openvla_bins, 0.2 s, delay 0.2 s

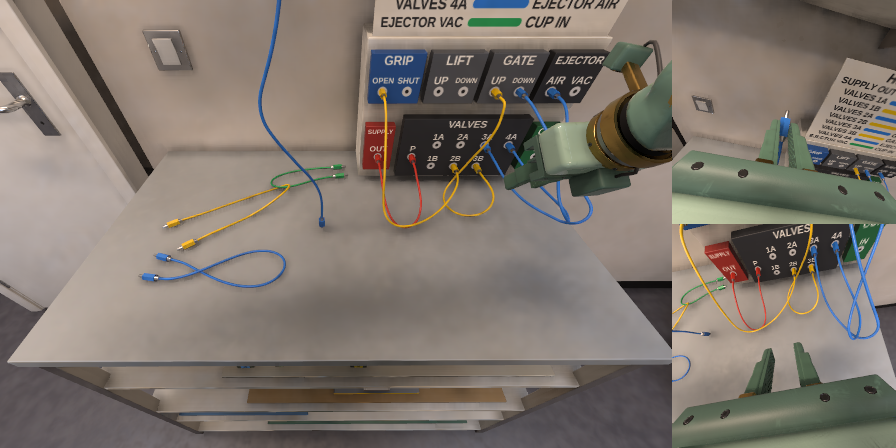R 267 -62 392, -6 16 99, 100 -7 7, 28. L -47 -384 248, -1 -48 88, 100 0 0, 13. Base. Head 0 46. Camera 1288, 0 -69 -72

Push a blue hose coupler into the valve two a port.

128 128 128 128 128 128 65 128 130 130 128 128 128 1 128 128 128 128 128
